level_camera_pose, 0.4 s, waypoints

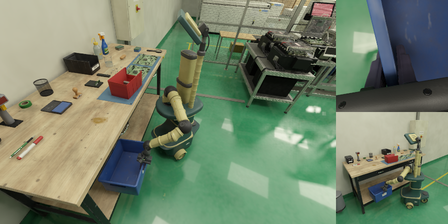R -144 1142 609, -20 93 -32, -97 -16 15, 15. Camera 1565, 4 66 75, 100 -5 0
R464786402480593468403484515015

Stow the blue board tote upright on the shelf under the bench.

R431788413474592470404478516000
